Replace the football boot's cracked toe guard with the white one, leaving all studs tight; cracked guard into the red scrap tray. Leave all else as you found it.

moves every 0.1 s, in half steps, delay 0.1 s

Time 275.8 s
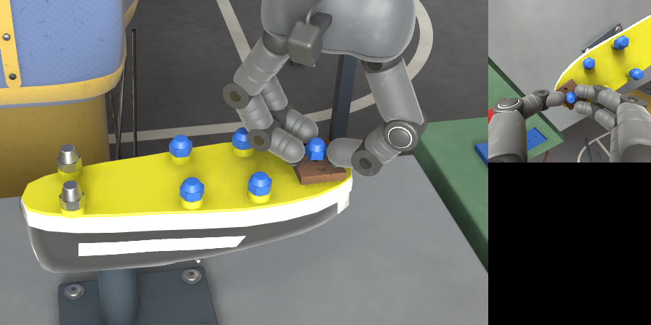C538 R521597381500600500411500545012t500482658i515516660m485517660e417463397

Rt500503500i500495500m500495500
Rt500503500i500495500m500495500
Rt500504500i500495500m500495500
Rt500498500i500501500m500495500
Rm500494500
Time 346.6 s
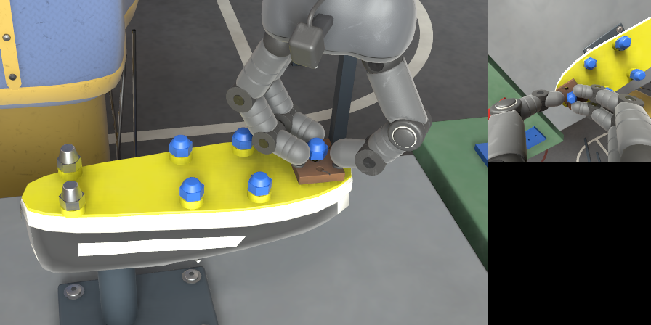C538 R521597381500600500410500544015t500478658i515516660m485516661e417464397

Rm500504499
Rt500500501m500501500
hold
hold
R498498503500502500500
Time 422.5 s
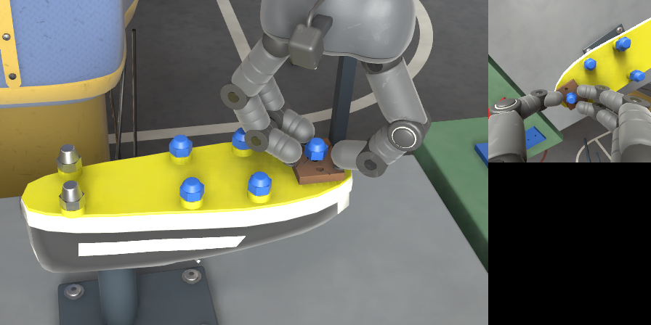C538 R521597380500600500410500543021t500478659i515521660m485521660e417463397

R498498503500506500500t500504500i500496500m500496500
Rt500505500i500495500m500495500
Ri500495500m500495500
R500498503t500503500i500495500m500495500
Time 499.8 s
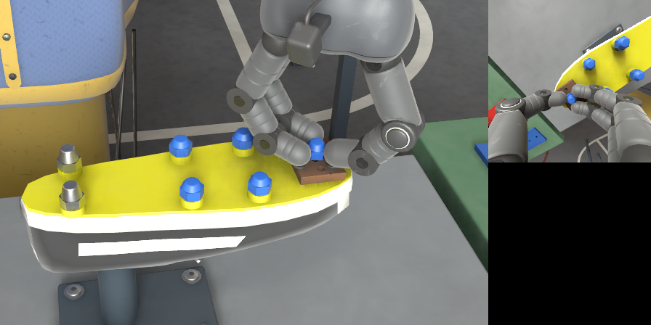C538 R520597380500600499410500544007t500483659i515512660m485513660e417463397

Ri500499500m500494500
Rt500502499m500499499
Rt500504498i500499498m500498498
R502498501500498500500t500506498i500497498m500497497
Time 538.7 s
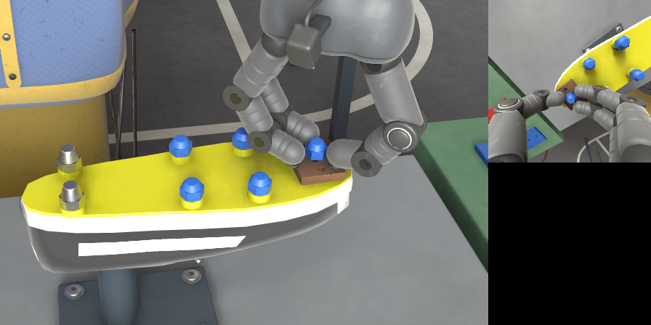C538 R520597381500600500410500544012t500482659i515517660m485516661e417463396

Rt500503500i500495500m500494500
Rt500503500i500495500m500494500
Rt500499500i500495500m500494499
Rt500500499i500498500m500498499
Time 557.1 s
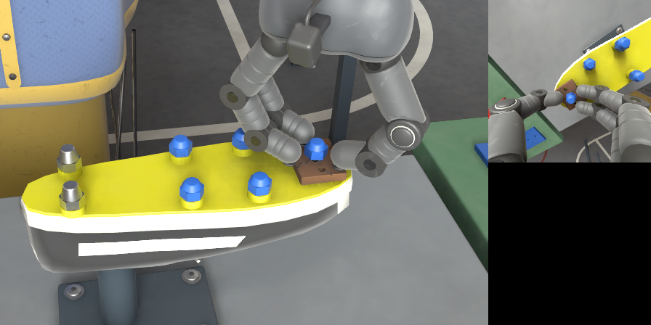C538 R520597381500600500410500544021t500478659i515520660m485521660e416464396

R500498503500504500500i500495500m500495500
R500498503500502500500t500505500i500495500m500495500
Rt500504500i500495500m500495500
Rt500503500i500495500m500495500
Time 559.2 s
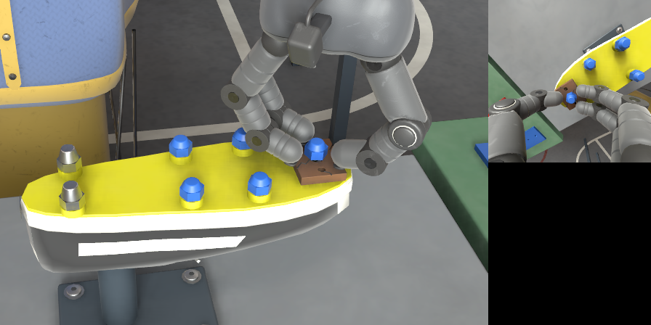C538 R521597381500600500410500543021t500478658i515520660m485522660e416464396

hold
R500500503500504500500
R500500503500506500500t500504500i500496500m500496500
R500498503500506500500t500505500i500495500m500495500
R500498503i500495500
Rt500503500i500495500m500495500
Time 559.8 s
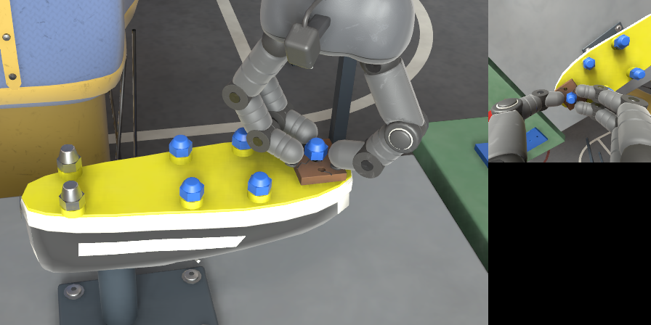C538 R521597381500600500411500546015t500481658i515518660m485518660e416464396

Rt500503500i500495500m500495500
Rt500503500i500495500
Rt500504500i500495500m500495500
Rt500498500i500501500m500495500
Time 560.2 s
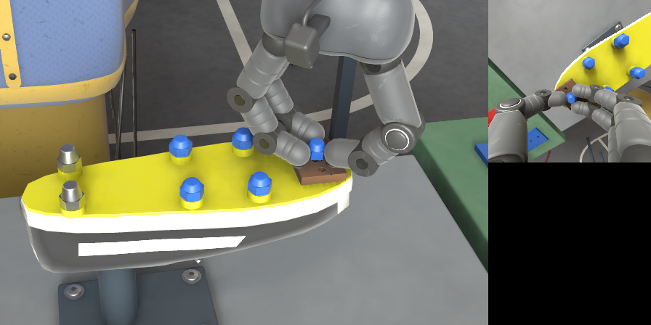C538 R521597381500600500412500547006t500484659i515512660m485513660e416464395

R499498502500498500500m500495500
R500498503500496500500t500501499i500498499m500500499
R502498501500496500500t500504499i500496499m500499499
R502498501500496500500t500505498i500496498m500499498
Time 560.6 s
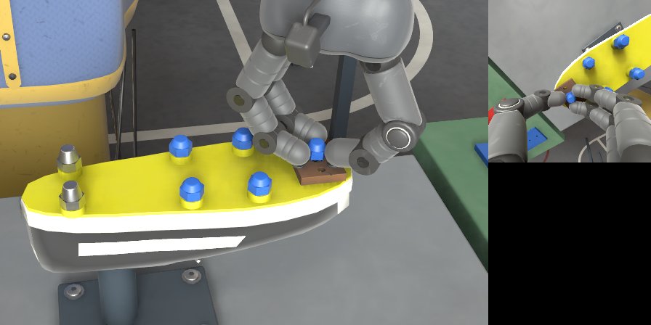C538 R521597381500600500411500545006t500483659i515512660m485511660e416464396

Rt500502499i500499499m500501499
R499498502500498500500t500496500i500505500m500506500
Rt500493500i500508500m500509500
Ri500508500m500508500
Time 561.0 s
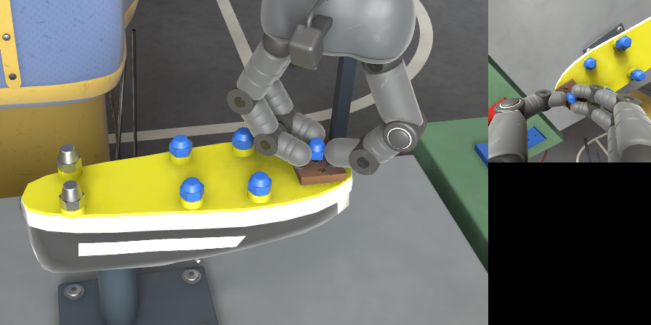C538 R521597381500600500410500543009t500483658i515514660m485514660e416464396

hold
hold
hold
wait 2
R500498503499504502500
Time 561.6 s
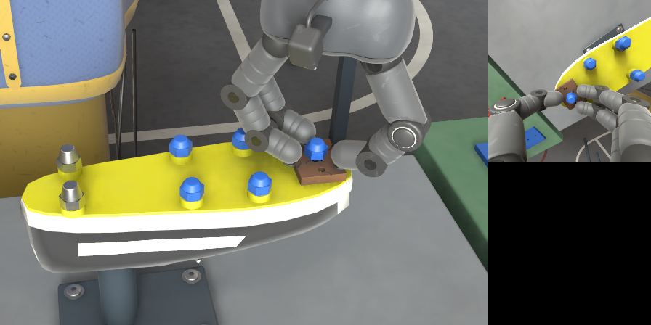C538 R521597381500600500410500543021t500478658i515521660m485521660e416464396

R500498503499506502500t500505500i500496500m500496500
R500498503498506499500t500506500i500495500m500495500
Ri500495500e500500500
Rt500503500i500495500m500495500
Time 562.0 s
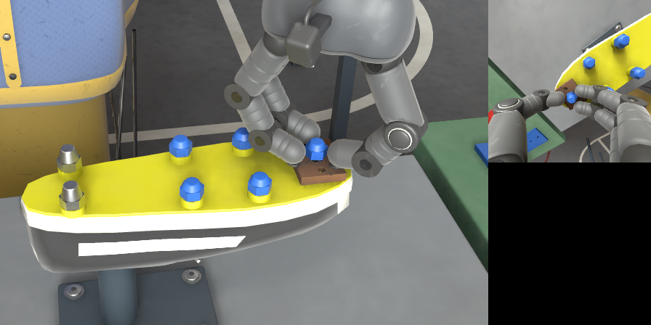C538 R521597381500600500412500547011t500483658i515516660m485517660e417464396

Rt500503500i500495500m500495500
Rt500503500i500495500m500495500
Rt500498500i500495500m500495500
Ri500500499m500495500
R499498502500498500500m500495500
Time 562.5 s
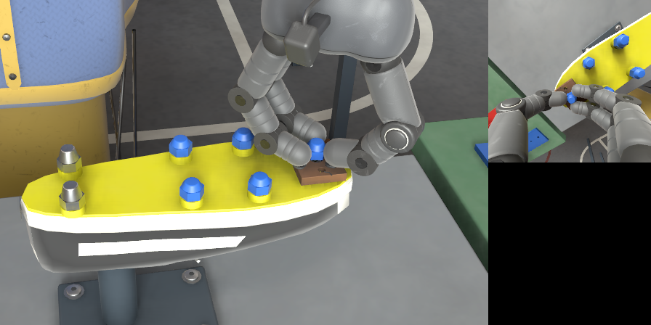C538 R521597381500600500412500547006t500483659i515512661m485511660e417463396

R502498501500496500500t500503499i500498499m500499499
R502498501500496500500t500505498i500496499m500499498
R502500501500496500500t500506498m500498498
Rt500502499i500499499m500500499
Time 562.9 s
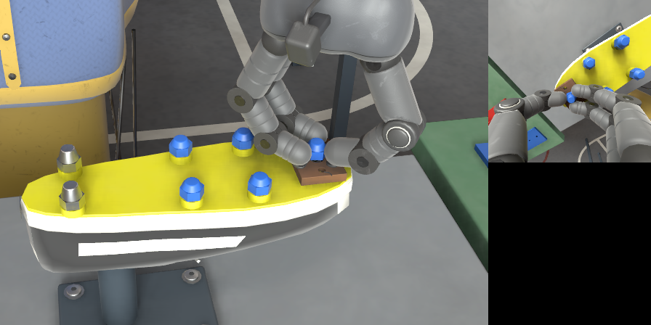C538 R521597381500600500411500545005t500484658i515512660m485511660e417463397

R499498502500498500500t500497500i500505500m500506500
Rt500493501i500509500m500509500
Ri500509500m500509500
R500498503i500506500m500506500
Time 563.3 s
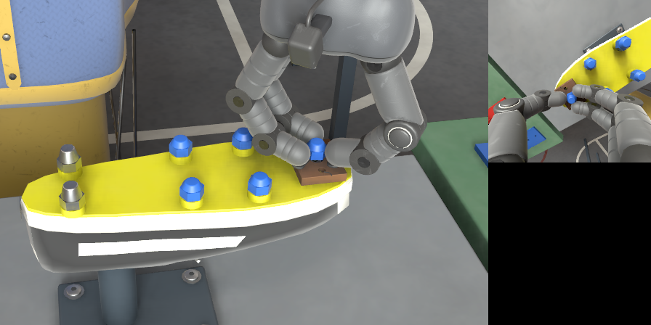C538 R521597381500600500410500543011t500482658i515515660m485515660e417463397

Rt500498500i500502500
Rm500501500
hold
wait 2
R499496502500504500500
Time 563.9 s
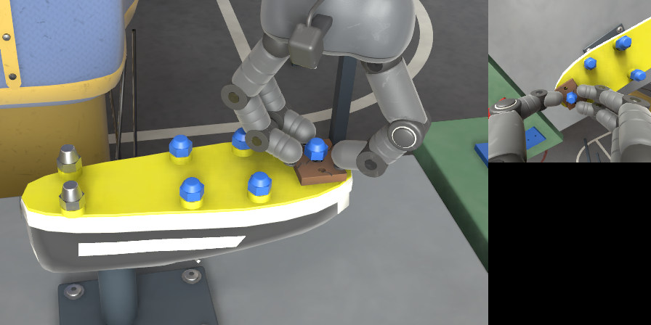C538 R521597381500600500410500543021t500478659i515521660m485521660e417463397

R499496502500506500500t500505500i500496500m500496500
R499498502500506500500i500495500m500495500
Rt500505500i500495500m500495500
Rt500503500i500495500m500495500
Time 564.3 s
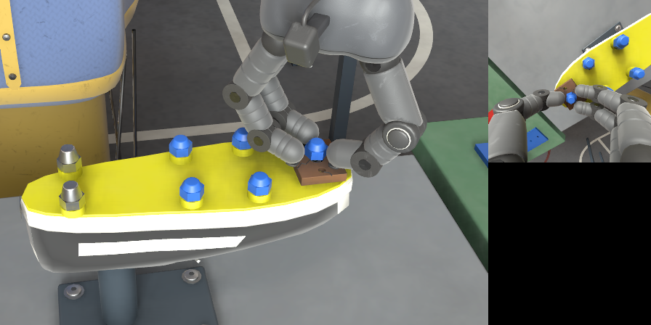C538 R521597381500600500412500547013t500482659i515517660m485517660e416464396

Rt500503500i500495500m500495500
Rt500503500i500495500m500495500
Rt500498500i500495500m500495500
Ri500499500m500495500
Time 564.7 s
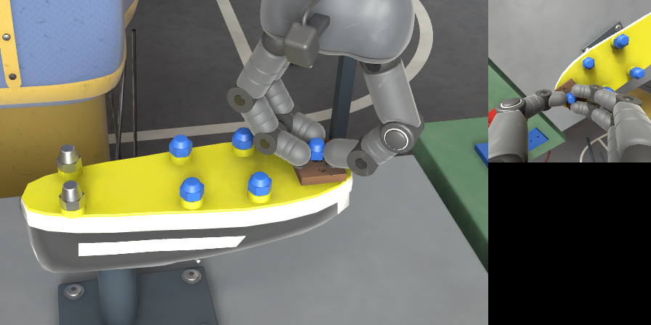C538 R521597381500600500412500547006t500484659i515512660m485512661e416464396

R499498502500498500500t500500499m500498500
R502498501500496500500t500503499i500499499m500499499
R502498501500496500500t500505498i500497498m500498498
R502498501500496500500t500503499i500498499
Rt500499500i500499500m500499500
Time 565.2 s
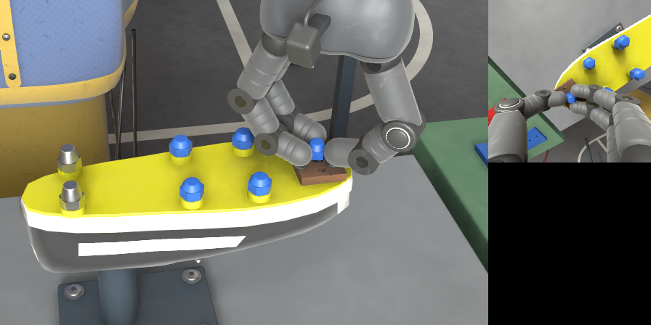C538 R521597381500600500411500545005t500484658i515511660m485511661e416464396

Rt500497500i500501500m500500501
Rt500496500i500503500m500502500
Rt500495500i500504500m500503500
Rt500495500i500505500m500505500
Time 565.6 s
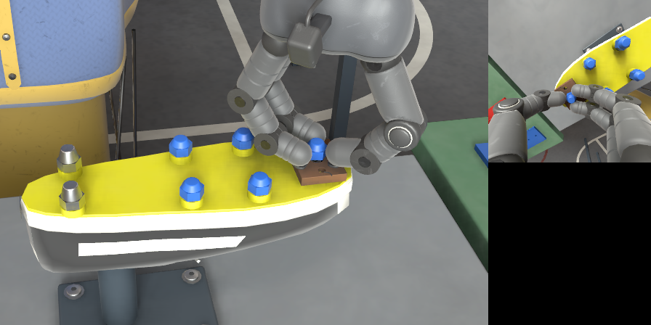C538 R521597381500600500410500544009t500481658i515513660m485512661e417464396

R499498502i500508500m500510499
Rt500499500i500506500m500510499
Rm500506499
Ri500501500m500501500
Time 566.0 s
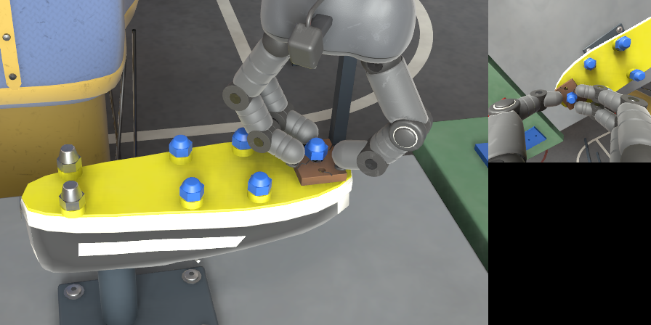C538 R521597381500600500410500544021t500477658i515520660m485521660e416463396

Rm500498500
hold
R499498502500502500500
R499498502500504500500t500504500i500495500m500496500
Rt500505500m500495500
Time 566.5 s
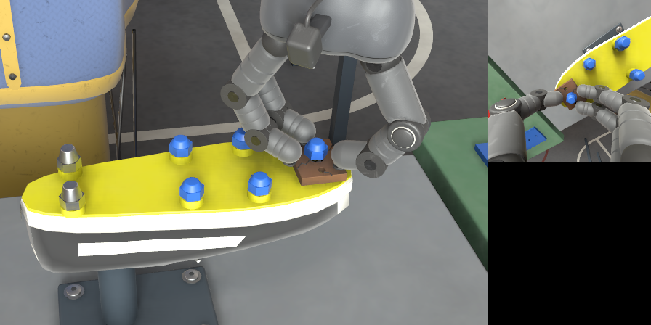C538 R521597380500600500410500545021t500478659i515521660m485521660e416464396

R500498503500502500500i500495500m500495500
Rt500503500i500495500m500495500
Rt500503500i500495500m500495500
Rt500503500i500495500m500495500
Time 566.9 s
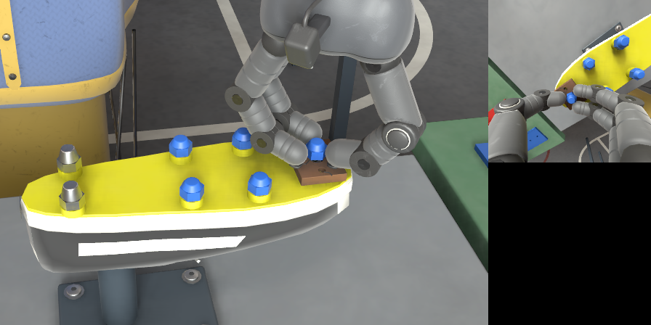C538 R521597381500600500411500546008t500483659i515513660m485514660e416464396

Rt500504500i500495500m500495500
Rt500499500i500499500m500495500
Rm500494499
R499498502499498502500t500502498i500498498m500498498
R500498503499496502500t500505498i500496498m500498498
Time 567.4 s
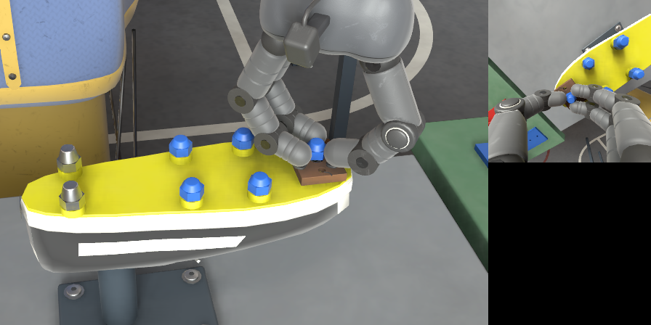C538 R520597381500600500411500546005t500483659i515511661m485511661e416464396

R502498501500496500500t500504498i500497498
Rt500501500i500499500m500499500
R499498502498498499500t500498501i500502501m500500501
Rt500496500i500503500m500502500
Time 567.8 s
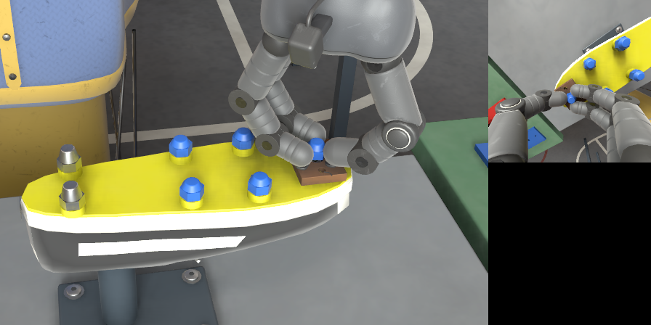C538 R521597381500600500410500544004t500484659i515511660m485511661e417464397

R499498502500500500500t500495500i500504500m500503500
Rt500495500i500505500m500505500
Rt500495500i500508500m500510500
R500498503t500498500m500510499
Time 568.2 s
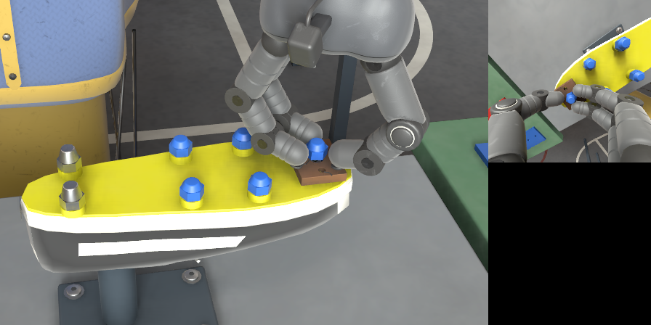C538 R520597380500600500410500543016t500478659i515517660m485517661e417463397

Rm500506499
Rm500501500
Rm500498500
hold
R500498503500502500500
R500498503500506500500t500505500i500495500m500496500
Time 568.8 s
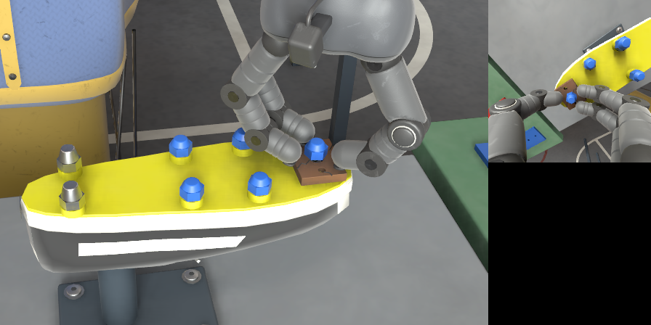C538 R521597381500600500410500543021t500477659i515521660m485521660e417463397

Rm500495500
Rt500505500i500495500m500495500
Rt500504500i500494500m500495500
Rt500503500i500495500m500495500
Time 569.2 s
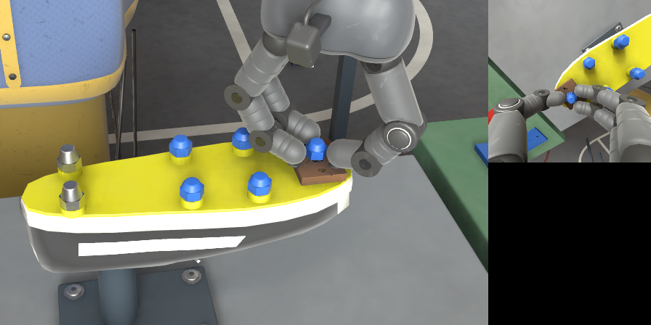C538 R521597381500600500411500546012t500482659i515516660m485517660e417464396

Rt500503500i500494500m500495500
Rt500499500i500499500m500495500
Ri500500499m500495500
Rt500501499i500498499m500499499
R500498503500498500500t500504498i500496498m500499498
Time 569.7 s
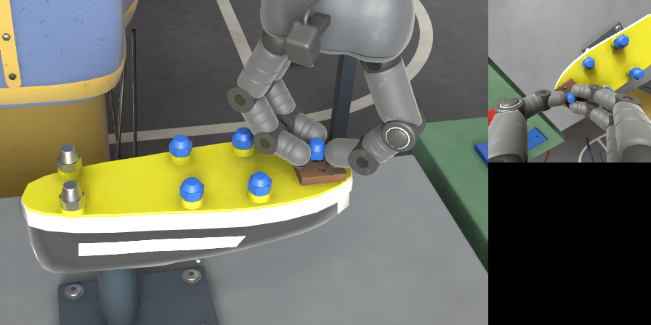C538 R521597381500600500411500546006t500483659i515512661m485511661e417464396

R500498503500496500500t500505497m500499498
R500498503500496500500t500503499i500497499
Rt500501500i500499500m500499500
Rt500498501i500501500m500501501
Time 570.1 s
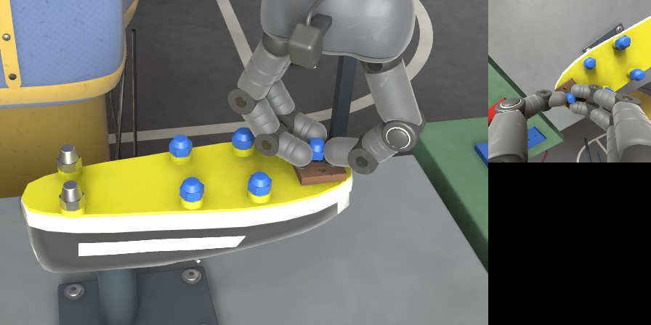C538 R521597381500600500410500544004t500485659i515511660m485511660e417464396

Rt500497500i500503500m500502501
Rt500495500i500504500m500504500
Rt500495500i500505500m500505500
Rt500496500i500508500m500508500
Ri500506500m500506500
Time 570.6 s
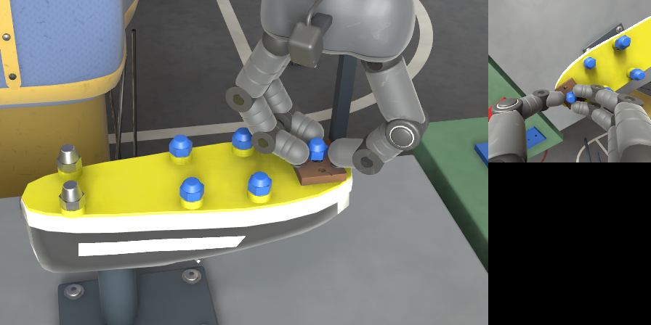C538 R521597381500600500410500544014t500479659i515516661m485515661e417464396

Ri500503500
hold
hold
R500498500
R498498499500504500500t500506500i500495500m500495500
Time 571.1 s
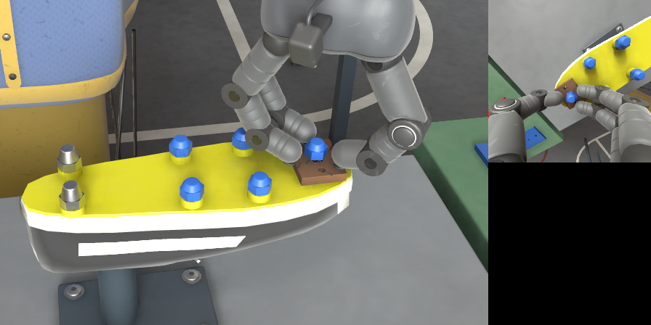C538 R521597381500600500410500544021t500478659i515521661m485520661e417464396

Rt500507500i500494500
Rm500494500
Rt500504499i500494499m500494499
Rt500498499i500494499m500494499
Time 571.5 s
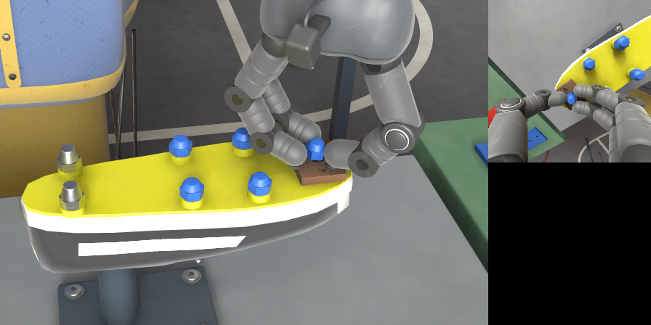C538 R521597380500600500411500545008t500484659i515514660m485514661e416464396

Rt500498500i500495500m500494500
Ri500495500m500494500
Ri500499500m500498499
Rt500502499i500499499
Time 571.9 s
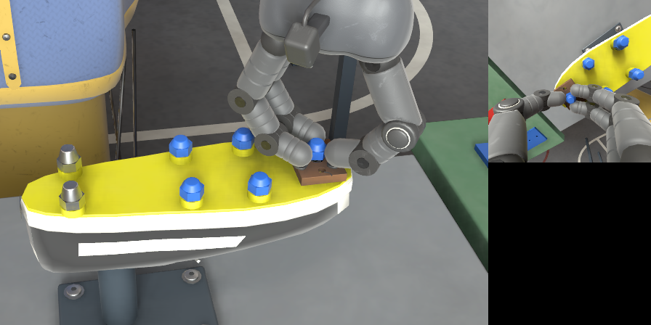C538 R520597381500600500411500545006t500482659i515510661m485511661e416464396

R502500501500498500500t500504498i500498498m500497497
R502498501500496500500t500505497m500496497
Rt500503498m500497498
Rt500501500i500499500m500499500
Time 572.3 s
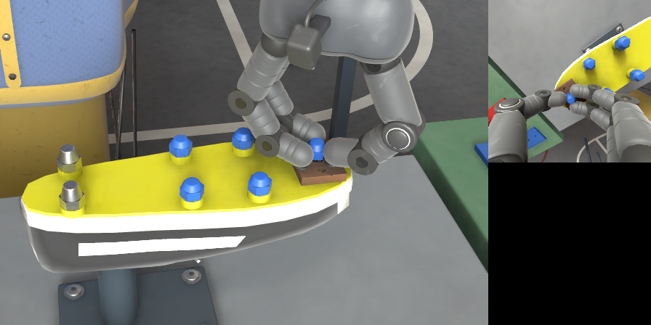C538 R520597381500600500410500544004t500484658i515510660m485511660e416464396

Rt500498501i500501501m500501501
Rt500496500i500503500m500503500
Rt500495500i500504500m500504500
Rt500495500i500505500m500505500
Ri500510500m500509500
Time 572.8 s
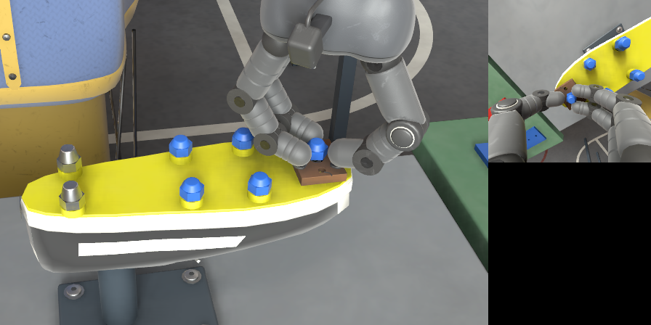C538 R521597380500600500410500544012t500480658i515513660m485515661e416464396

Ri500507500m500507499
Rm500503499
hold
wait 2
R500498503500504500500t500506500i500495500m500496500
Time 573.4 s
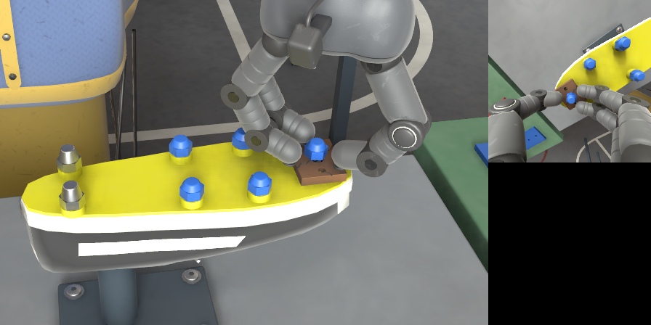C538 R521597380500600500410500544021t500477658i515521660m485521660e416464396

Rm500495500
Rt500506500i500495500m500495500
Ri500495500m500495500
Rt500503500i500495500m500495500
